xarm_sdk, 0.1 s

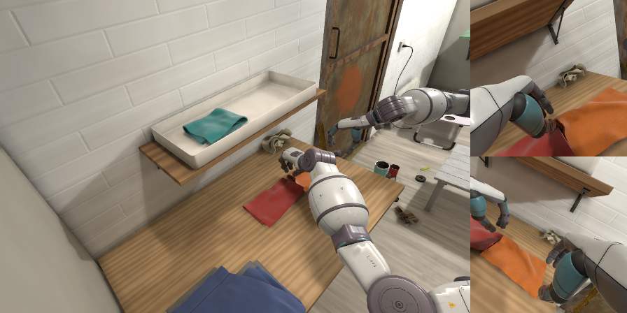R 678 -373 127, 18 9 -98, 93 -34 14, 55, tips 21 20 153, 30 96 155, 6 96 155. L 850 -193 101, 14 -26 -95, -80 53 -26, 13, tips 21 -41 153, 30 -74 154, 6 -75 154. Base. Camera 689 638 844, 36 -71 -61, -92 -37 -11
right.set_servo_cartesian([677.7, -373.1, 126.8, 171.8, -8.1, 71.3])
right.set_gripper_position(393)
right.move_thumb(21.1, 20.4, 153.3)
right.move_index(30.1, 95.6, 154.7)
right.move_middle(5.8, 95.9, 154.7)
left.set_servo_cartesian([850.2, -193.3, 101.4, -164.6, -7.8, -125.7])
left.set_gripper_position(91)
left.move_thumb(21.0, -41.4, 153.4)
left.move_index(29.9, -74.4, 154.3)
left.move_middle(5.8, -74.6, 154.2)
base.move(0.0, 0.0, 0.0)

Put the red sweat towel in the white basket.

right.set_servo_cartesian([677.7, -373.0, 127.0, 171.8, -8.1, 71.3])
right.set_gripper_position(396)
right.move_thumb(21.3, 19.8, 153.3)
right.move_index(30.0, 95.2, 154.7)
right.move_middle(5.8, 95.4, 154.7)
left.set_servo_cartesian([850.4, -180.8, 107.4, -164.6, -7.8, -126.2])
left.set_gripper_position(109)
left.move_thumb(21.1, -40.1, 153.4)
left.move_index(29.9, -75.8, 154.3)
left.move_middle(5.9, -75.1, 154.2)
base.move(-0.1, 0.0, 0.0)
